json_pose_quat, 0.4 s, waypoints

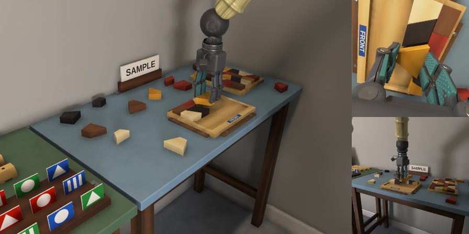R 630 -390 70, 0 0 -100, 92 -39 0, 49. Camera 440 599 530, 25 -84 -48, -95 -31 4
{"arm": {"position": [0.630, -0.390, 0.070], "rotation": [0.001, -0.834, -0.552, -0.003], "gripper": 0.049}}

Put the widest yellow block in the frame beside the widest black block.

{"arm": {"position": [0.630, -0.392, 0.071], "rotation": [0.000, -0.834, -0.552, -0.002], "gripper": 0.042}}
